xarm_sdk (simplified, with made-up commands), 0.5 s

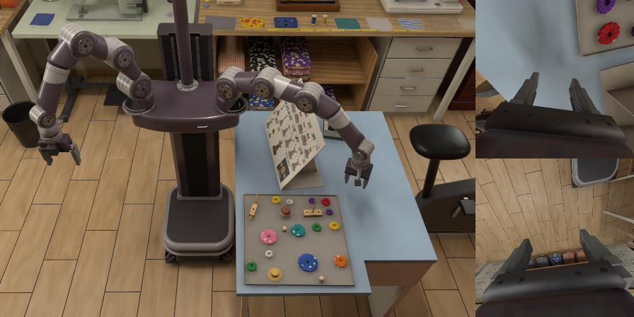R 323 -431 248, 0 0 -100, 0 100 0, 94. L 300 693 95, -10 14 -99, -45 -89 -8, 61. Base. Camera 1305 183 1374, -66 2 -75, 1 100 1
right.set_servo_cartesian([323.2, -431.2, 248.2, -179.9, -0.1, 180.0])
right.set_gripper_position(850)
left.set_servo_cartesian([300.3, 693.4, 94.5, -175.6, 8.9, -26.2])
left.set_gripper_position(556)
base.move(0.0, 0.0, 0.0)

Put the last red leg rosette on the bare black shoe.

right.set_servo_cartesian([322.9, -431.6, 248.1, -180.0, -0.1, 180.0])
left.set_servo_cartesian([326.1, 587.7, 60.9, -179.6, 12.0, -6.5])
left.set_gripper_position(576)
base.move(0.2, 0.1, 0.0)
